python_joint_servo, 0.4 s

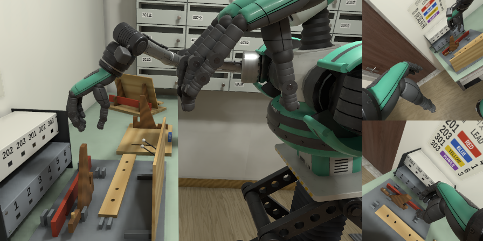R joints 98 13 -73 83 56 -84 53, 597 60 205, -4 -1 -100, 97 22 -4, 26, tips 15 26 124, 21 68 125, 4 67 125, -13 68 121, -28 69 109. L joints 104 108 -41 135 108 -94 32, 315 344 355, -1 0 -100, -100 -1 1, 96, tips 15 12 123, 21 -106 124, 4 -106 125, -13 -107 122, -28 -104 102. Torso joints 179. Base. Camera 382 631 423, 0 -95 -32, -100 -2 5
right.servo_j([1.717, 0.230, -1.281, 1.440, 0.984, -1.470, 0.920])
right.gripper.move(0.026)
right.move_thumb(0.015, 0.026, 0.124)
right.move_index(0.021, 0.068, 0.125)
right.move_middle(0.004, 0.067, 0.125)
right.move_ring(-0.013, 0.068, 0.121)
right.move_little(-0.028, 0.069, 0.109)
left.servo_j([1.812, 1.892, -0.711, 2.349, 1.889, -1.639, 0.554])
left.gripper.move(0.096)
left.move_thumb(0.015, 0.012, 0.123)
left.move_index(0.021, -0.106, 0.124)
left.move_middle(0.004, -0.106, 0.125)
left.move_ring(-0.013, -0.107, 0.122)
left.move_little(-0.028, -0.104, 0.102)
torso.move(0.179)
base.move(0.000, 0.000, 0.000)

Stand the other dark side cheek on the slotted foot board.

right.servo_j([1.754, 0.014, -1.332, 1.214, 0.945, -1.469, 1.019])
right.gripper.move(0.027)
right.move_index(0.022, 0.068, 0.125)
right.move_little(-0.027, 0.069, 0.109)
left.servo_j([1.812, 1.888, -0.707, 2.347, 1.891, -1.643, 0.557])
